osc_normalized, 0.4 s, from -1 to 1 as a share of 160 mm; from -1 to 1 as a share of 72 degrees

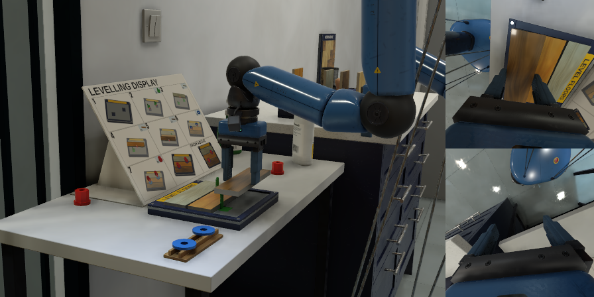R 279 -233 1025, 0 0 -100, 0 100 0, 94. L 353 237 969, 0 0 -100, 95 31 0, 55. Base. Camera -417 1165 1290, 65 -73 -21, -74 -67 2

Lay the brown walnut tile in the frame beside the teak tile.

[0.000, 0.000, 0.000, 0.000, 0.000, 0.000, -1.00, -0.008, 0.017, 0.000, -0.003, 0.000, -0.015, -0.04, 0.000, 0.000, 0.000]
